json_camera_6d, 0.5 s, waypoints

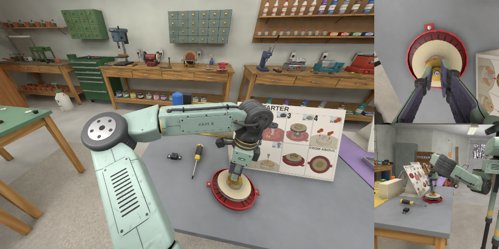R 175 180 484, 0 84 55, 38 -51 77, 15. Base. Camera 511, 0 -83 -55
{"arm": {"position": [0.175, 0.180, 0.484], "rotation": [-0.925, -0.209, 0.318, 0.381, -0.508, 0.772], "gripper": 0.015}, "base": [0.000, 0.000, 0.000]}

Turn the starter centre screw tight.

{"arm": {"position": [0.176, 0.184, 0.479], "rotation": [-0.751, 0.366, -0.550, -0.660, -0.414, 0.626], "gripper": 0.015}, "base": [0.000, 0.000, 0.000]}
